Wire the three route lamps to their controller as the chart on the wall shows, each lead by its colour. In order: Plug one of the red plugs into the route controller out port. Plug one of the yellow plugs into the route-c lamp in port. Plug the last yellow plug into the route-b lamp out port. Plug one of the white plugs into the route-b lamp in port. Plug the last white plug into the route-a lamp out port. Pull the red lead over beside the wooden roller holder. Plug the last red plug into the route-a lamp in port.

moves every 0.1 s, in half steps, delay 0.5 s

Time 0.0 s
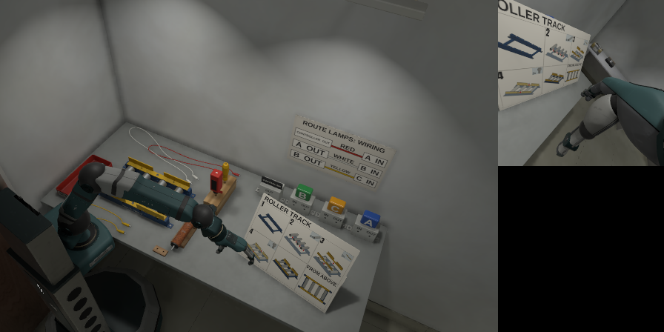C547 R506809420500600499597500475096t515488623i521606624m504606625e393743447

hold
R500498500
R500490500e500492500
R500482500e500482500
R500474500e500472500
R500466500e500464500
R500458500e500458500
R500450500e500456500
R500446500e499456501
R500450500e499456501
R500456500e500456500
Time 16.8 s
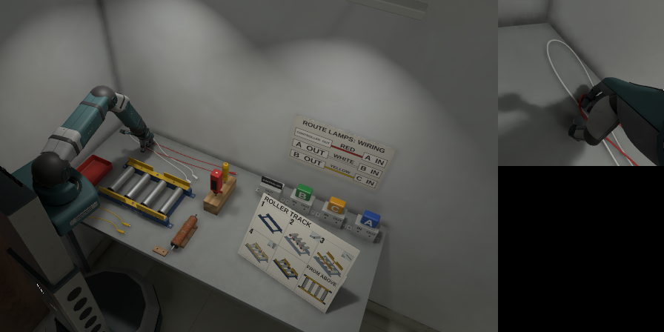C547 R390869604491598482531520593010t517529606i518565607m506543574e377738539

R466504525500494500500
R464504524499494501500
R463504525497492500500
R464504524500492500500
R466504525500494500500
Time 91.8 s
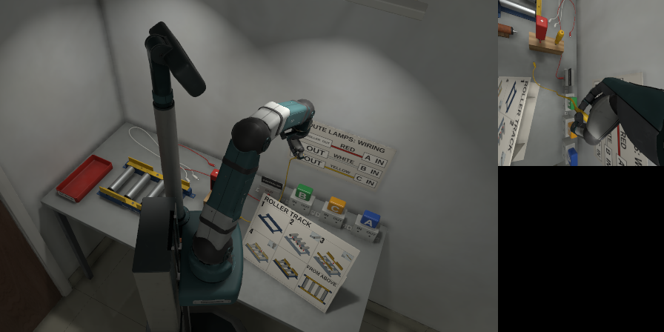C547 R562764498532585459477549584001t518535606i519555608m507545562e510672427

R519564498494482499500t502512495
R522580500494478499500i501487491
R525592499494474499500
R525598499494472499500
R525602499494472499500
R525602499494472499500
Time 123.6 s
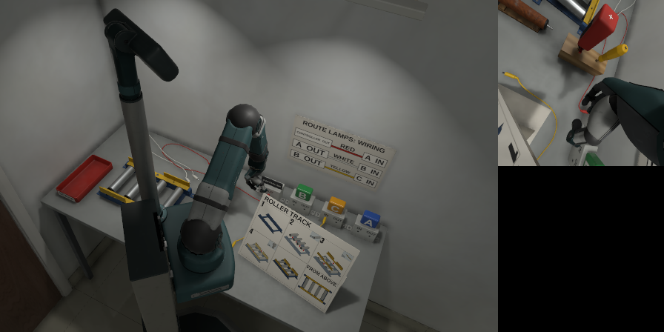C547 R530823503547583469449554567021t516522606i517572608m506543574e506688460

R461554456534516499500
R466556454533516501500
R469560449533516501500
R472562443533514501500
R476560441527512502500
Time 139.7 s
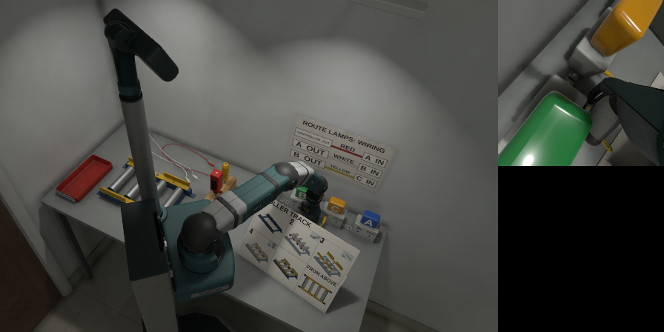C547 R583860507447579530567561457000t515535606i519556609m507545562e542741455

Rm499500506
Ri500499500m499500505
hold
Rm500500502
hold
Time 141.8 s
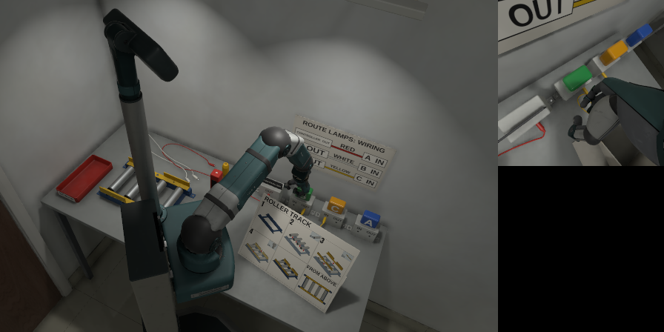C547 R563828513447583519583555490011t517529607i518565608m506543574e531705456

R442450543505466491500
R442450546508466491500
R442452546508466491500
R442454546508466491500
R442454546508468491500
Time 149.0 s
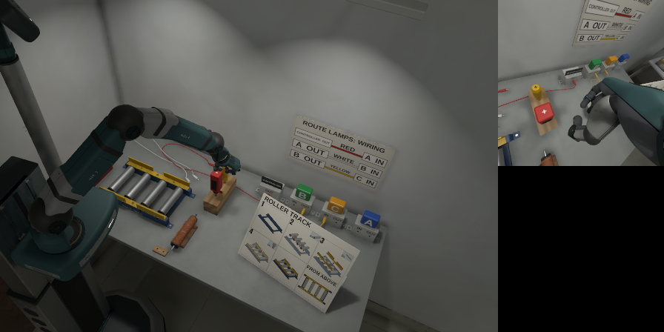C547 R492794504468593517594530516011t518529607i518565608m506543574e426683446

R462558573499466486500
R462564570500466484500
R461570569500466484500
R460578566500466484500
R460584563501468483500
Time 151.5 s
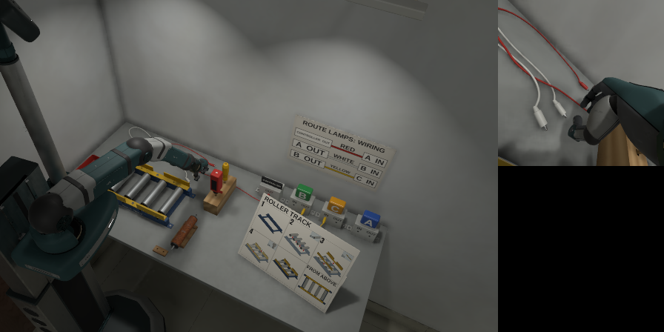C547 R465861556504600498548500587011t517529607i518565608m506543574e420744479

R485526511498492496500
R497524510
R500520506
R500512503
R499506502
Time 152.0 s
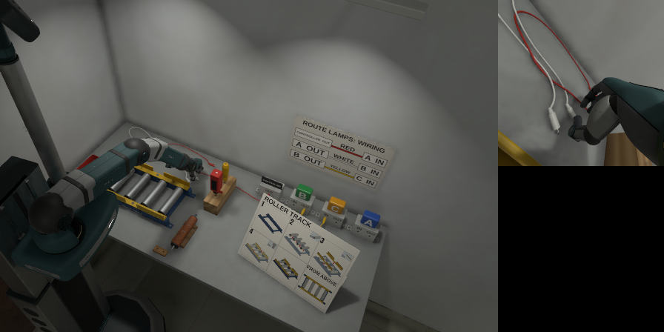C547 R459865558511599496537500593011t517529607i518565608m506543574e417747480

hold
hold
hold
hold
hold
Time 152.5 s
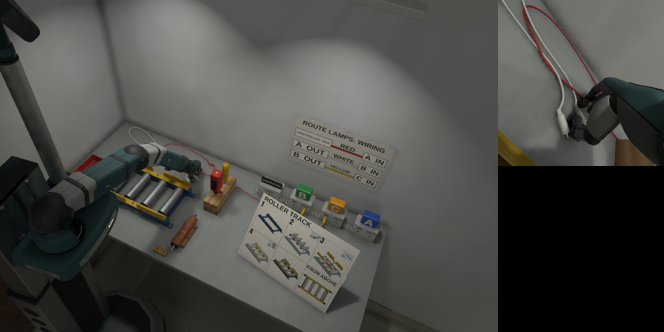C547 R458870560512599495534500594011t517529607i518565608m506543574e415754480

hold
Rt500505499i500495500
hold
Rt500504500i501495500
Rt500502500i501495500
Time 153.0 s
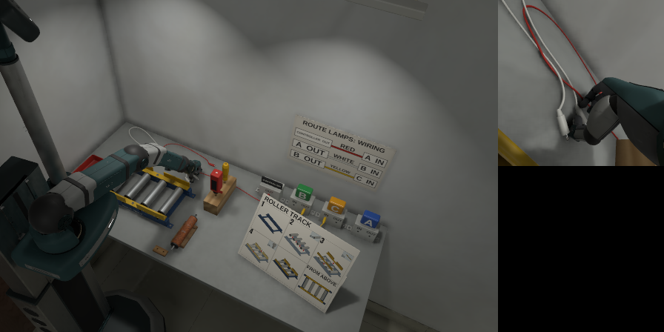C547 R458870560512599496534500594011t517529607i518565608m506543574e415755480

Ri501495500
Ri500495500
Rt500500499i500498499
Rt501504498i501496498m500500498
Rt501506497i501494497m500500497
Rm500500497
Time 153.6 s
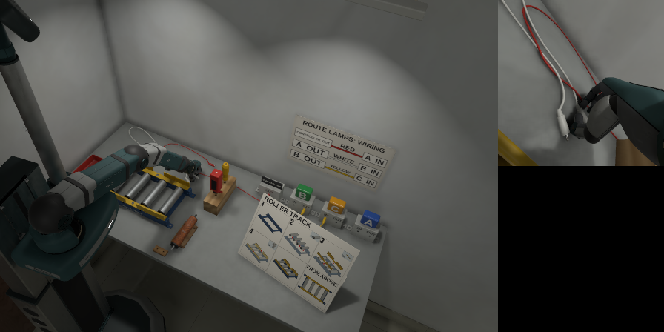C547 R458870560512599496534500594003t518533607i518560608m506543574e415755480

Rm500500497
Rt501505498m500500497
Rm500500497
Rt501506498i501494498m500500497
hold
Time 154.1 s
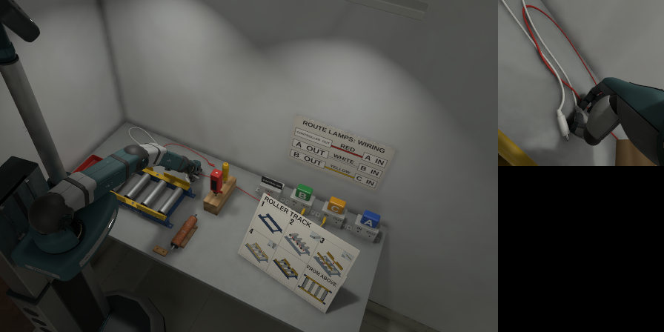C547 R458870560512599496534500594001t518534606i519557607m506543572e415755480

R500498500m500500497
R501490498
R501478498
R500464500i501494497m500501498
R499458502
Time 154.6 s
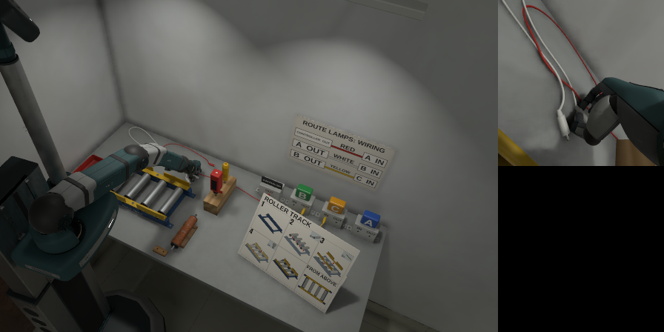C547 R458870560512599496534500594000t518534606i519556608m506543568e415755480

R498464499
R498474499
R500486500
hold
hold
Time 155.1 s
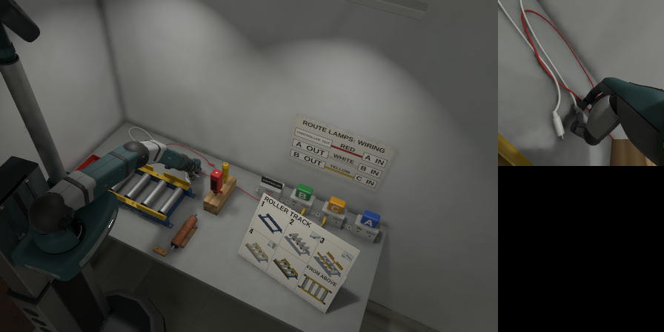C547 R458866560512599496534500594001t518534606i519556608m506544564e415750481

hold
hold
hold
R498482493497502503500
R495462488494506508500
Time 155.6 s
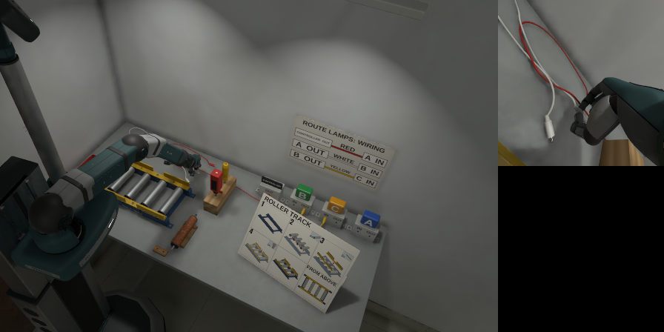C547 R458860560512599496534500594001t518534606i519556608m506544563e416743481

R493444484493510512500
R493438481491510514500
R494446482491508511500
R494460485494506508500
R498478490496504505500
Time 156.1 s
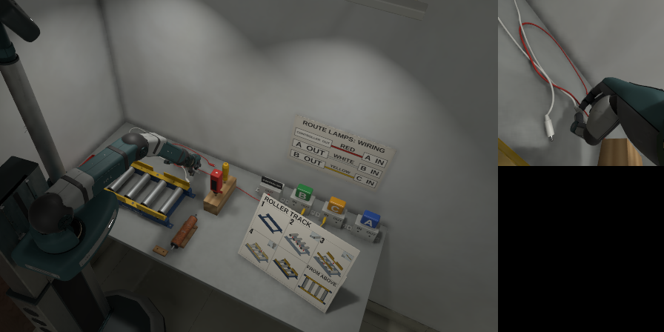C547 R458858559510599494535502594001t518534606i519556608m506544563e416742481

hold
hold
hold
B502500502
B509500506
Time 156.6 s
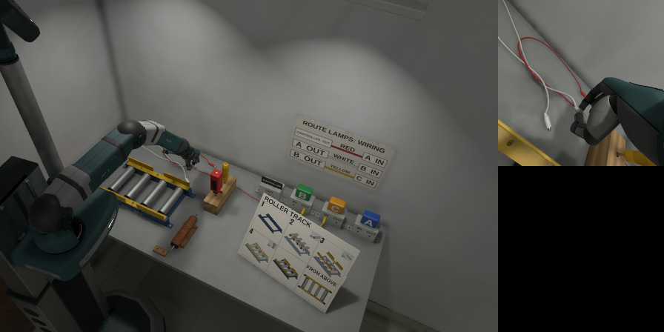C547 R456845555501599488542511590001t518534606i519556608m506544563e416727481

B520500512
R501500498 B531500517
B541501523
R500500500 B549501529
R499500501 B556502533
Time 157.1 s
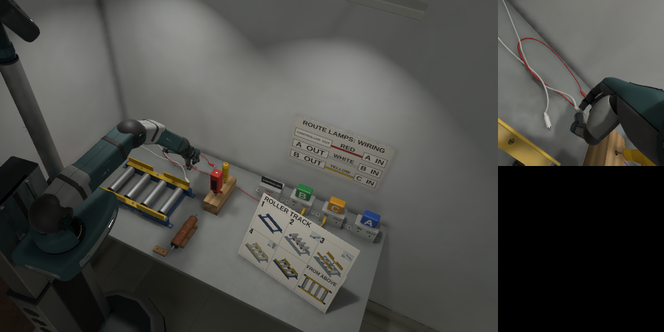C547 R456845555501599487542511590001t518534606i519556608m506544563e416726480

B562502536
B566502538
R500500500 B569502539
B570503540
B569503540
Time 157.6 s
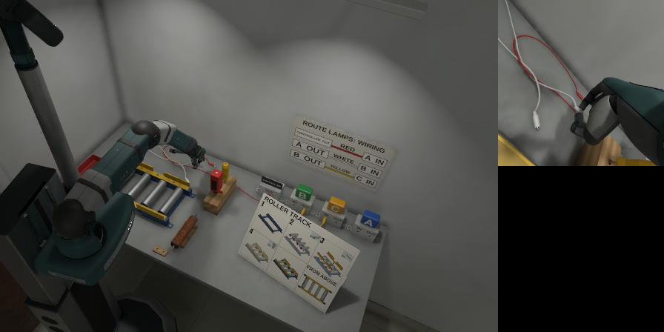C547 R463845557502599487534511593001t518534606i519556608m506544563e428726480

B566503538
B562502534
B556502531
B550502528
B541501523
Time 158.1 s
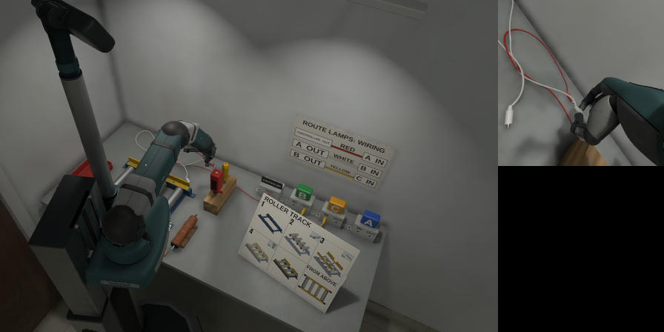C547 R476845563503599488520511597001t518534606i519556608m506544563e451726481

B531501516
R502498499 B521501512
B511500506
hold
hold
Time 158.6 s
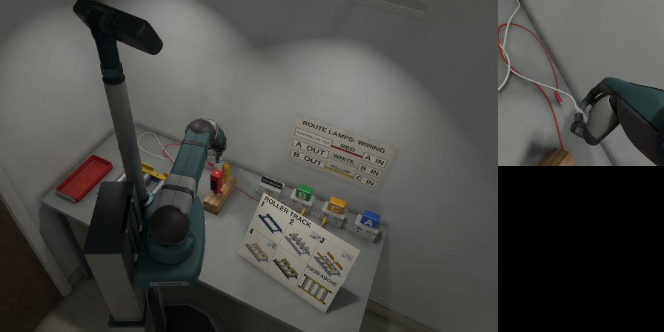C547 R486845569505599488508511599001t518534606i519556608m506544563e472726485

hold
hold
hold
R519502492496502500500t501508496i502493496m500501500 B500500500
R539504484491506500500t501512494i502489493
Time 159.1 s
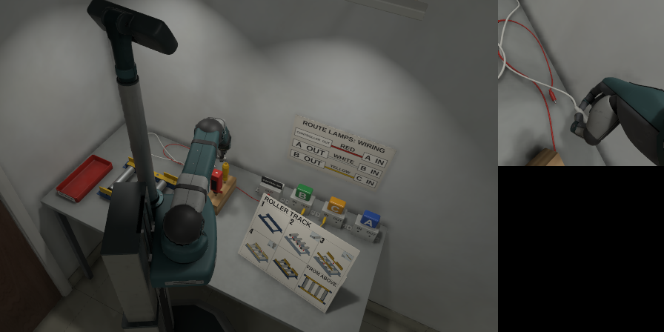C547 R489845570505599488506511599001t518534606i519556608m506544563e480726487

R563506473485508501500t501513493i502488492
R575510462480508502500i501488493
R582514449479506500500t503512494
R580516438479502500500
R571516425478492498500
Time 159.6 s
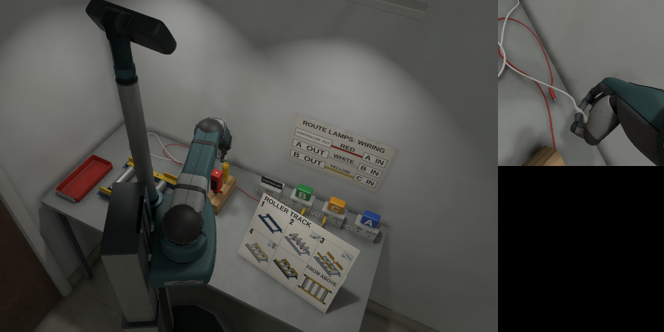C547 R491845569505599486507513599001t517535606i520556608m506545563e480726487

R561514415478484496500
R545508414481476494500
R537504421485470494500
R529500432487468493500
R526496443488466495500
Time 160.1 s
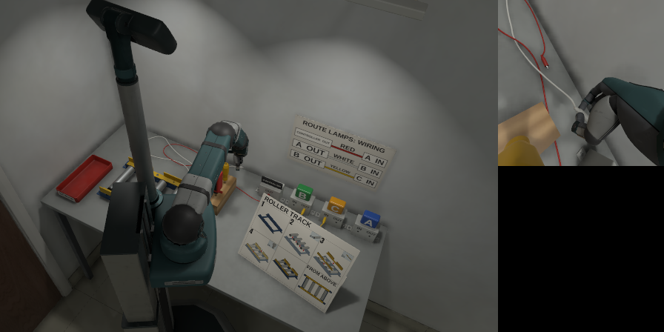C547 R511848556504595469511530595000t516536606i519556608m506545563e490727485

R524496453488466495500
R524496460490464494500
R523496467491464496500
R525496471491466496500
R527496474491466496500
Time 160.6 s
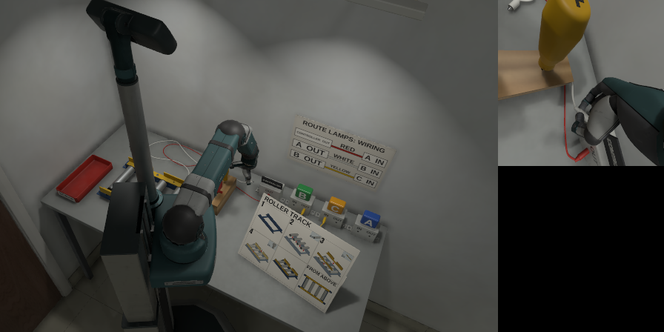C547 R521850535518589459490543590000t516535606i519556608m506545563e498722481

R528498476492466498500
R528498476492464498500
R531498477494464497500
R531498481494466497500
R533498482492466498500
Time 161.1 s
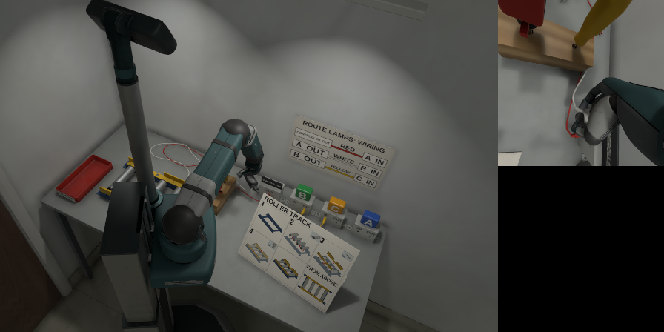C547 R528849526535585460465551578000t517535606i519556608m506545563e501718479

R533500482492464498500
R535500481495464498500
R539502479495464498500
R545504478493466499500
R550510475493468499500
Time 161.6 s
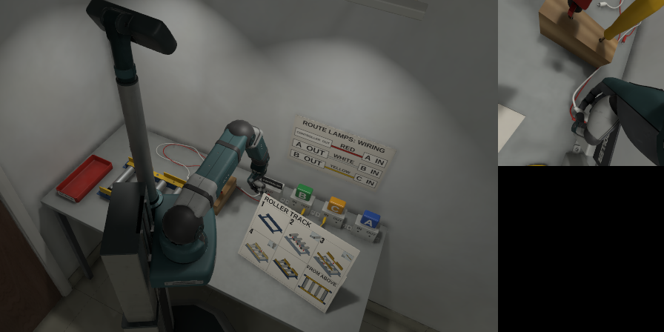C547 R537848521549581468444557560000t517535606i519556608m506545563e505717477

R555514475496474500500
R548516476496486500500t504513494
R538512482
R518508488
hold
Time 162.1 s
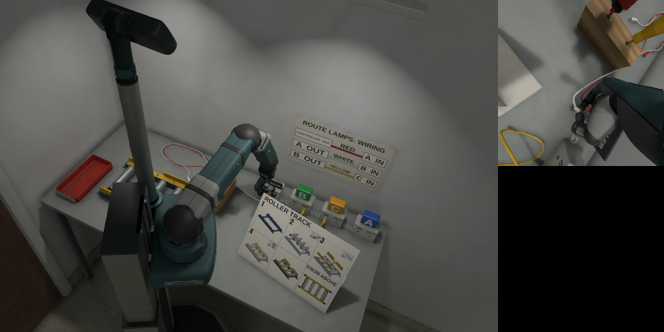C547 R548849516558579481429561535000t517535606i519556608m506545563e510719474

hold
R502500499
R502500499500498500500
hold
hold
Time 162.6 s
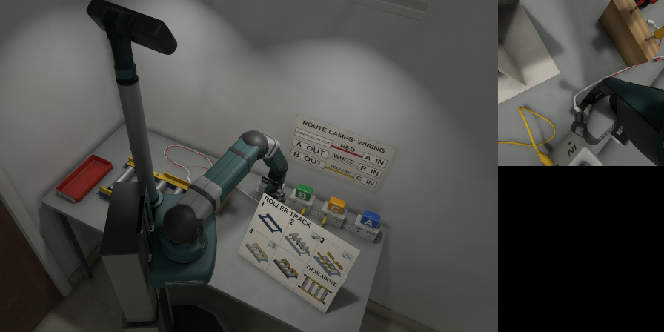C547 R557852512560579485426561527000t518535606i519556608m506545563e516723471

hold
hold
hold
R509502495
R519504492500502500500
R529508487
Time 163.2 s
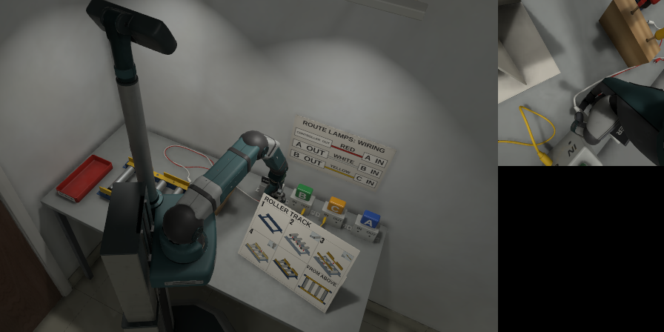C547 R557852512560579485426561527000t518535606i519556608m506545563e516723471

R535514485498502501500
R540520485498502501500
R540522485498504501500
R535526488
R527526492498502501500
R518520499
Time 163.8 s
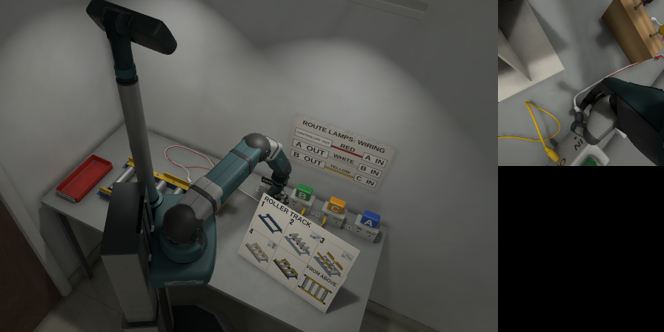C547 R561853510560579484426561527000t518535606i519556608m506545563e518725470

R511514503
R506508506
R505502509
R505500509
R505500509500498500500
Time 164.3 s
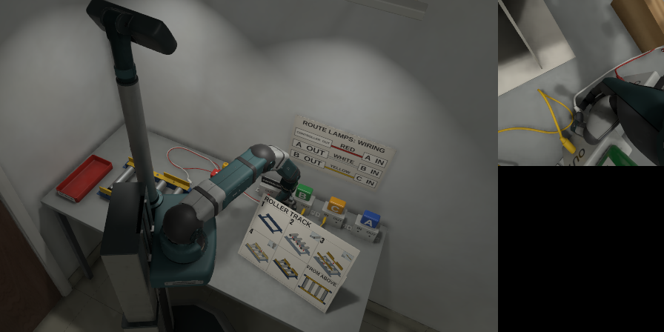C547 R570860507558579481426561528000t518535606i519556608m506545563e523734467

R504500507
R504500507
R504498507
R502500508
R505500509
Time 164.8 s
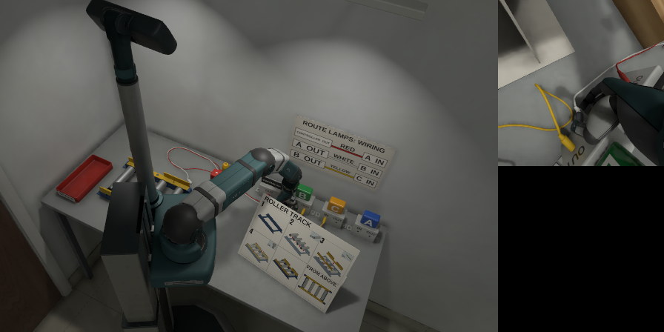C547 R572861509558579481426561528000t518535606i519556608m506545563e523738467

R505498509
R504498507
R504498507
hold
hold
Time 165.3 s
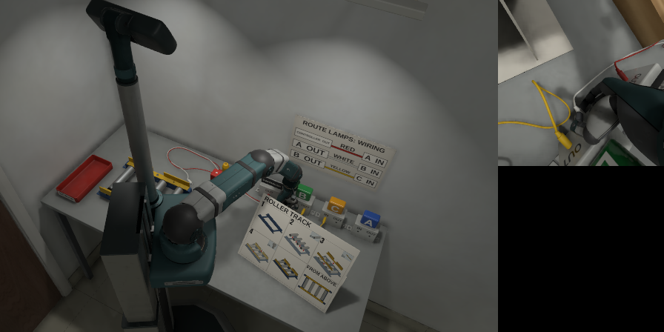C547 R572861510558579482426561527000t519536606i519556608m506545563e523740467

Rt501514492i503486490
R505498509502498499500t501516491i504484489
R507496512
R507494512504496498500t501517491
R508494511503494496500
R508494511503494496500
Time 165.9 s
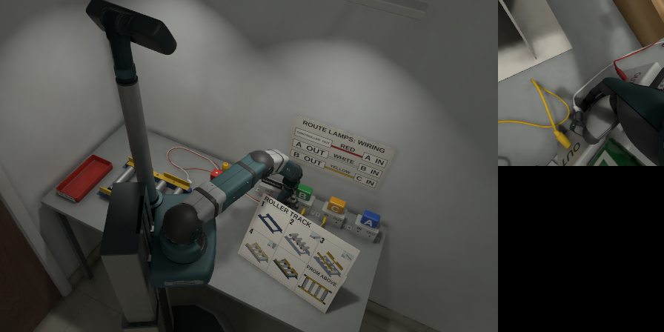C547 R573861511558579482426561527000t520536606i519556608m506545563e523741468

R509492513503494496500
hold
R508494514502498499500
R509494516
hold
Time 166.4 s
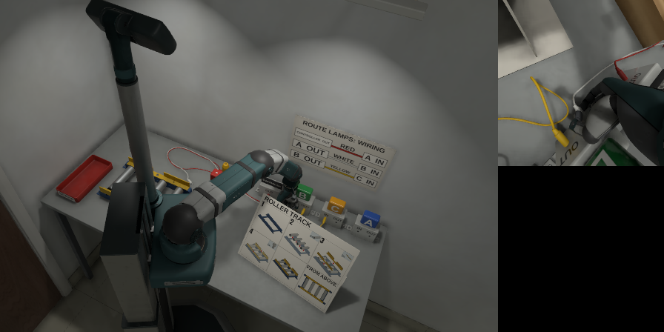C547 R573861512559579484425561526000t521536606i519556608m506545563e523741468

R506496511502500499500
R507496512t498515491i504483488
hold
hold
R505494504
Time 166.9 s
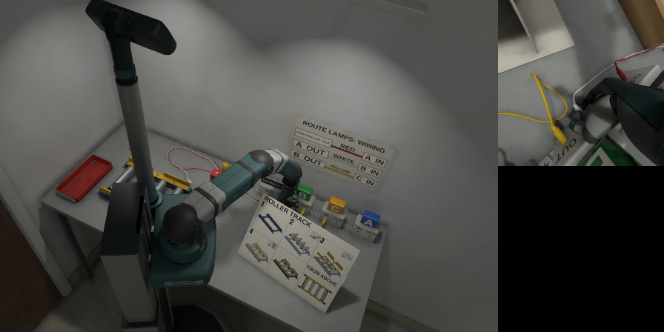C547 R574861513561578487425562524000t521537606i518556608m506545563e522741468

R502494499
R500496496
R498496492
hold
R497498495
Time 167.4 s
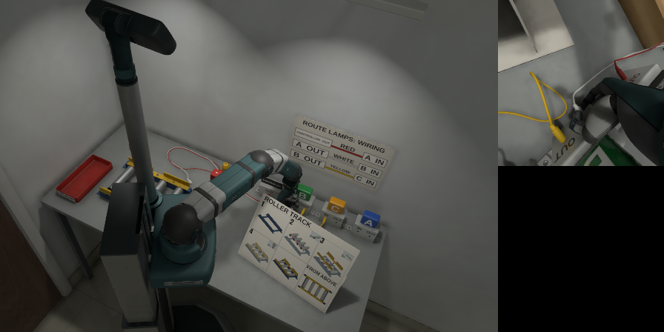C547 R574861513561578487425562524000t521537606i519556608m506545563e522741468

hold
hold
R499498498
hold
hold
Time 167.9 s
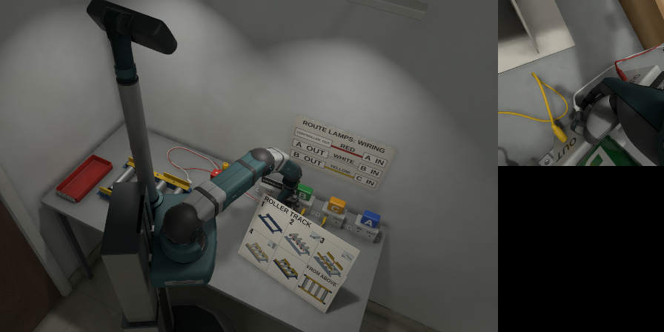C547 R574860512561578488426562524000t519536606i518556608m506545563e523739468

hold
R500500500
hold
R499498498i504482487
hold
R500500500
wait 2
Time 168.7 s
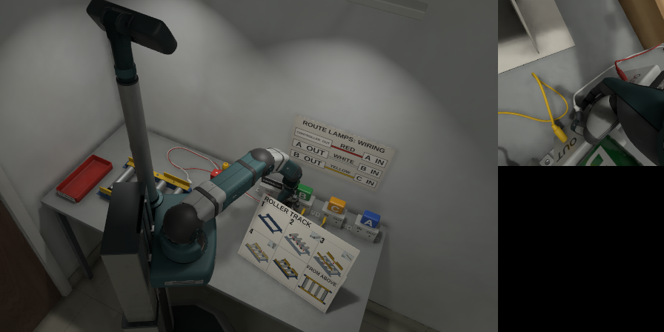C547 R574860512561578487426562524000t519536606i518556608m506545563e523739468

hold
Rt500513493i503485490
Rt500505498i501494497
Rt500499500i500501500
Rt500497501i500503500
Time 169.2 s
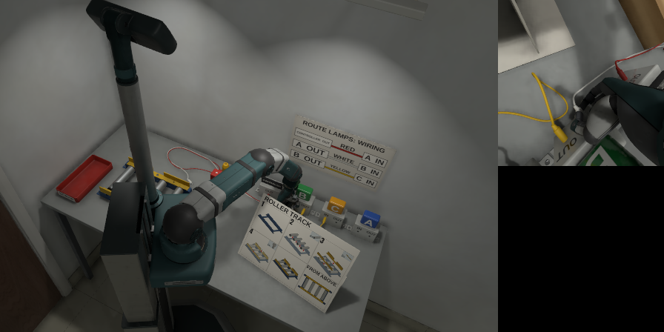C547 R574860512561578487426562524000t519536606i519556608m506545563e523740468

Rt500495500i500504499
Rt499492501i499508499m500499504
Rt499494500m500498507
Rt499498500i499504500m500498508
Rm500500506
Ri500499500m500501504
hold
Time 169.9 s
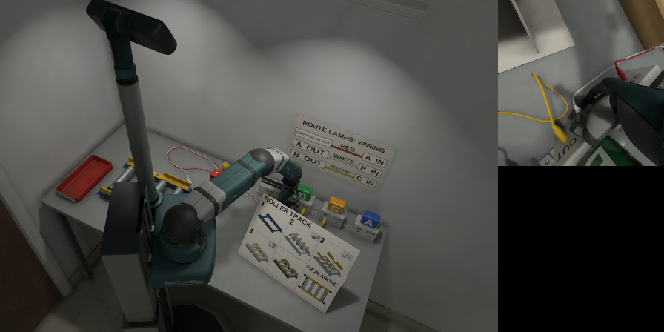C547 R574860512561578488426562524004t519533607i519560608m506545563e523739468

hold
R488482495m500500501
R475462491
R466440496504504498500
R459428504505510497500
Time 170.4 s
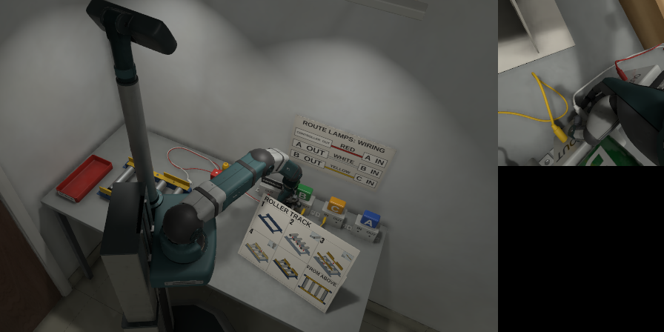C547 R574860512561578488426562524011t518528607i517566608m506544573e523739468

R452420517509518495500
R445420528512524496500
R440422540514528497500
R438426545517530498500
R438430549518530499500
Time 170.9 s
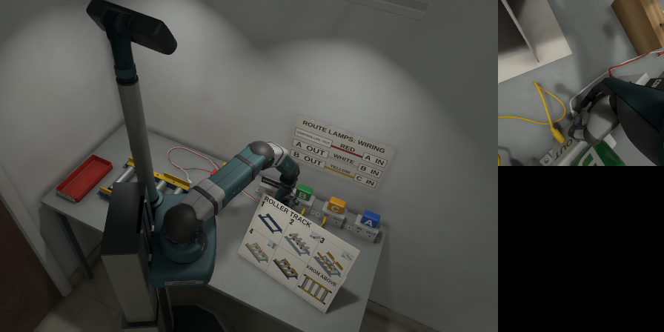C547 R569853511562578488426562526011t518529607i518565608m506544574e521729468

R441432550519530501500
R442432552517530502500
R442434552518530504500
R442436552519528506500
R444438551519528506500
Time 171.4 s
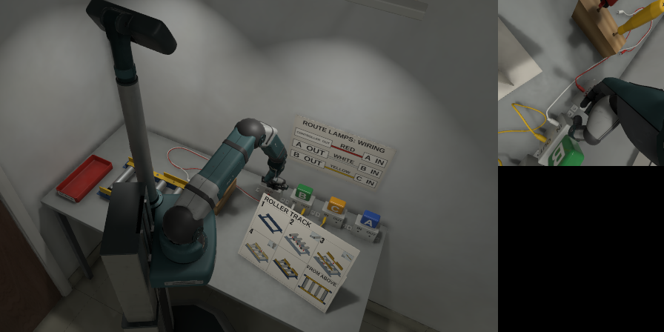C547 R555833519561577484436560548011t518529607i518565608m506544574e511707469

R449442548517526507500
R457450542515522508500
R464462531513518507500
R475474521509512504500
R486486512504506503500
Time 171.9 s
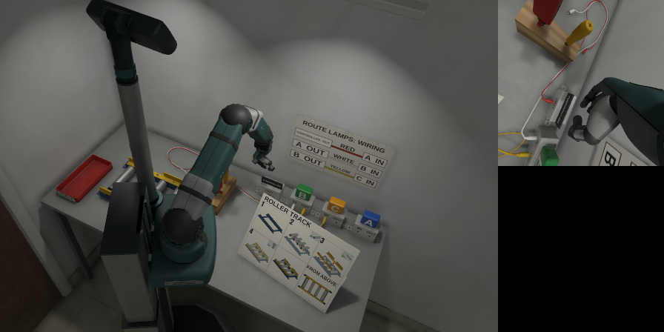C547 R539815532555582482452549573011t518529607i518565608m506544574e500694468

hold
hold
hold
B499500499
B495500491
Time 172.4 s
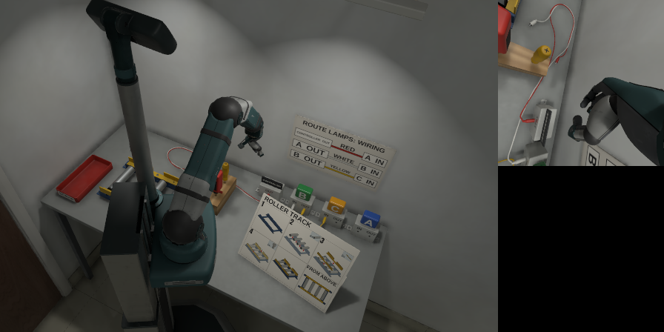C547 R529804542547587483464536586011t518529607i518565608m506544574e493688467

B486500476
R501500497 B475501460
B466502446
R498498497 B461502436
B458503431
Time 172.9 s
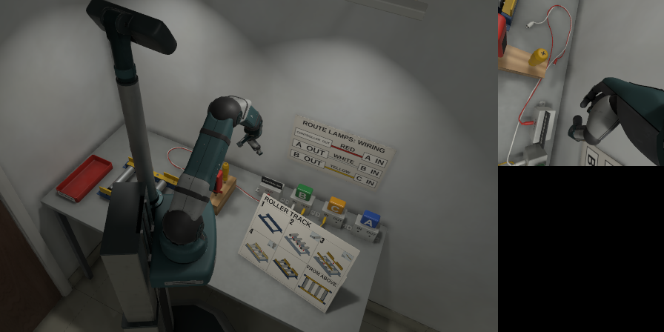C547 R528803543546587483465536586011t518529607i518565608m506544574e493688467

B457503430
R502500499 B459503435
B464502443
R501500501 B472501456
B482501472
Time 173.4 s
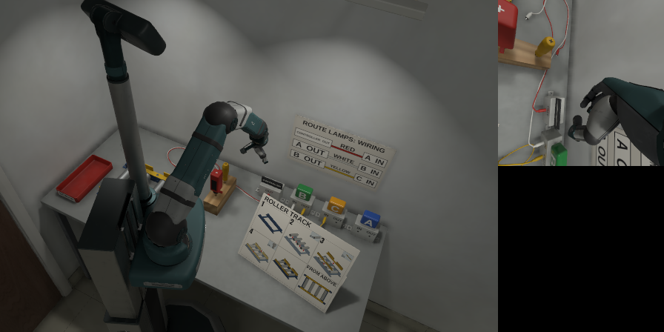C547 R536803529543587476478536591011t518529607i518565608m506544574e489688460

R502500501 B492500487
R499500502 B493500497
R500500500 B484500499
B470500497
B458500497
